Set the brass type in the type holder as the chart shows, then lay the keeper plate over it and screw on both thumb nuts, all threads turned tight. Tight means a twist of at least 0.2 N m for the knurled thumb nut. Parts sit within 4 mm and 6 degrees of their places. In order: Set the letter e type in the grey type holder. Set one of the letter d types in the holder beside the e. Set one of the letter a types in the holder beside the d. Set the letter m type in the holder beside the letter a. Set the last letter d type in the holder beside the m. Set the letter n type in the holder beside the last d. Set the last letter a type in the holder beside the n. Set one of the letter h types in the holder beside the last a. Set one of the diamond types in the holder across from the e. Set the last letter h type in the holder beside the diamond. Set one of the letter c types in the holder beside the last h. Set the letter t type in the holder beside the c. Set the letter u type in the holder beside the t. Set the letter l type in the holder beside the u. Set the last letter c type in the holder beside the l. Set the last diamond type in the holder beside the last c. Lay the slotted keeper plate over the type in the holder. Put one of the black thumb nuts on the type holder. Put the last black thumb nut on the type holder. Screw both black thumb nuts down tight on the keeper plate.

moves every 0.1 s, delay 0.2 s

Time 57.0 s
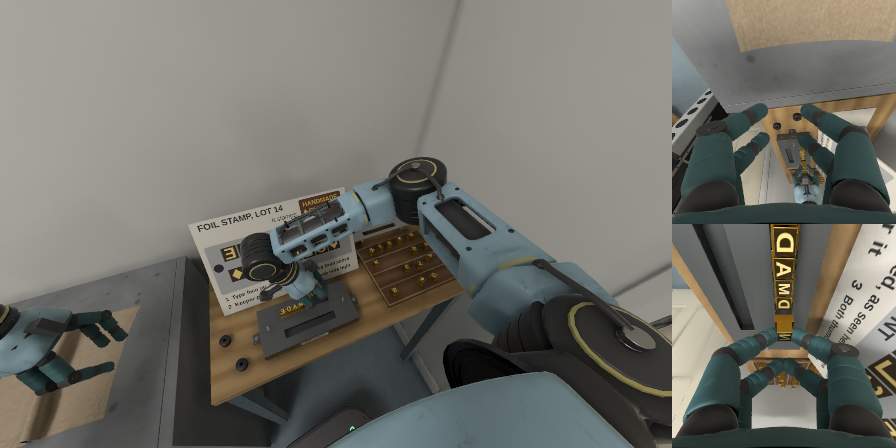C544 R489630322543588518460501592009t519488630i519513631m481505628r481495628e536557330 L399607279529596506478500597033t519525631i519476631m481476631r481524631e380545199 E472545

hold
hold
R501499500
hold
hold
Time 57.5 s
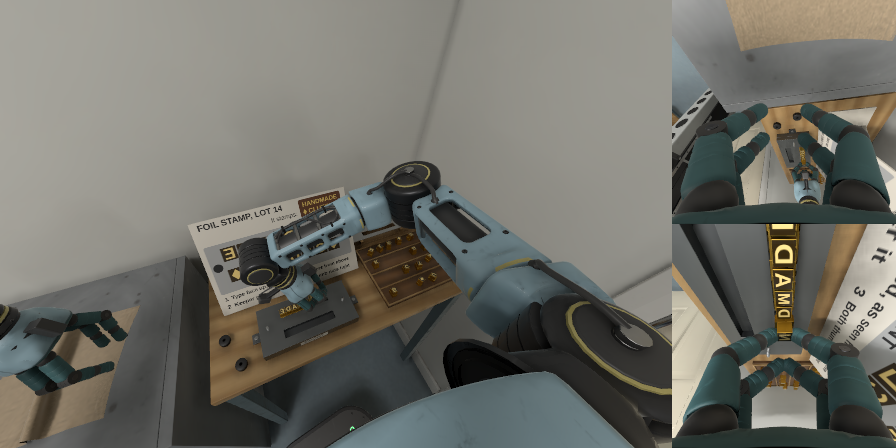C544 R488632322543588518461500592009t519488630i519513631m481505628r481495628e535558329 L399607279529596506478500597033t519525631i519476631m481476631r481524631e379545199 E472545

hold
hold
R502499500
hold
hold
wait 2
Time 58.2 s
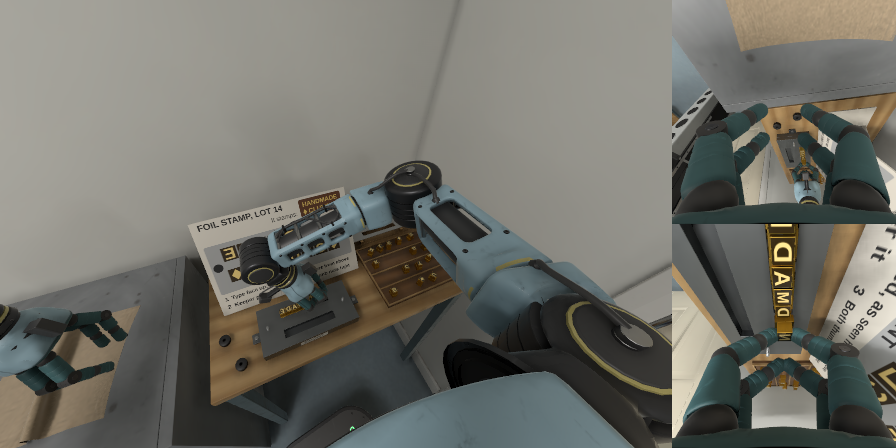C544 R489632322543588518461500592009t519488630i519513631m481505628r481495628e535558329 L399607279529596506478500597033t519525631i519476631m481476631r481524631e379545199 E472545

R502502499500499500500t499519491i500468480
R502504499500497500500
R502506499
R502506499
R501507499
R501507499
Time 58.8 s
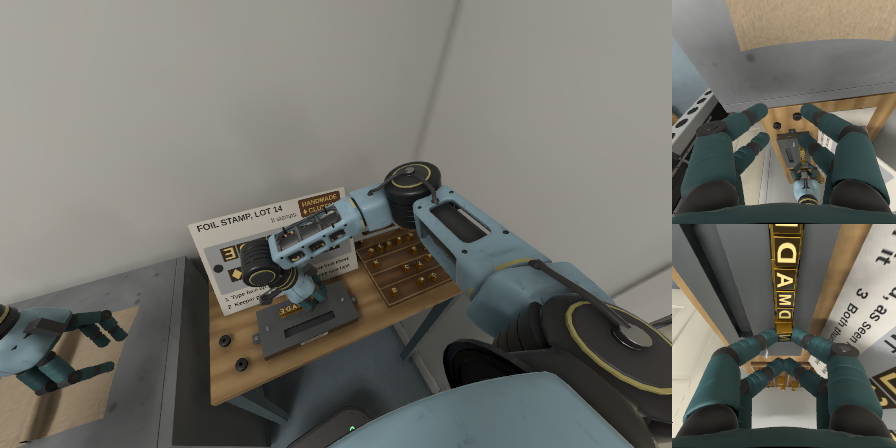C544 R489633322543588519459500591009t518488630i519513630m481505628r481495628e535559329 L399607279529596506478500597033t519525631i519476631m481476631r481524631e379545199 E472545

R500507498
R499505498
hold
hold
hold
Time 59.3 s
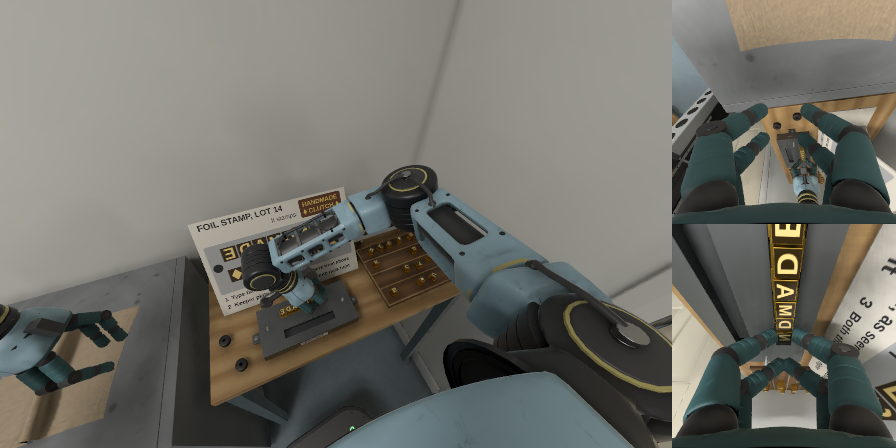C544 R488636322543588519458500591009t518488630i519513630m481505628r481495628e534560329 L399607279529596506478500597033t519525631i519476631m481476631r481524631e379545199 E472545

hold
R501501499t500510496i500483492m500488494r500512494
Rt500501500i500501500m500499500r500499500
Rt500498500i500502500m500502500r500498500
R501498500t500496500i500504500m500504500r500496500
R503488501500499500500
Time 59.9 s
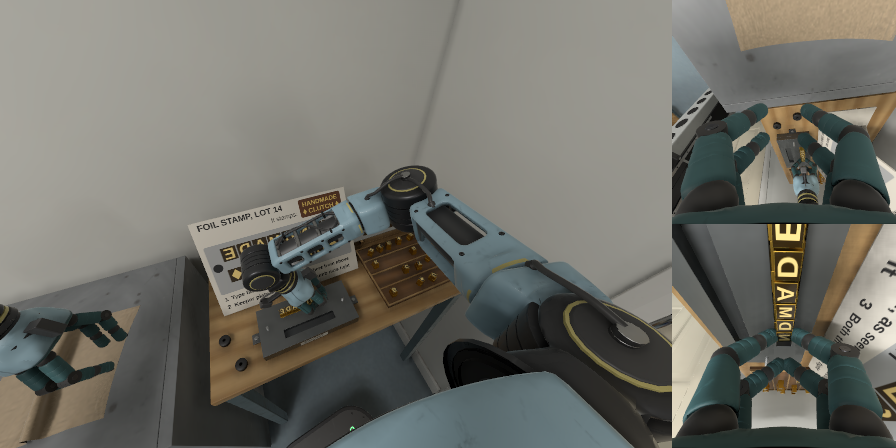C544 R488636322543588520458500591010t518487630i519514630m481506628r481494628e534560329 L399607279529596506478500597033t519525631i519476631m481476631r481524631e379545199 E472545

R507477503500496500500i500503500
R526475512500485500500i500501500m500505501r500496501e528479507
R547480522500472500500t500499501m500507502r500494502e553474508 Le500500502
R564488530500462500500t500498500i500501500m500507502r500493502e576473505
R572494534500457500500i500501501m500506502
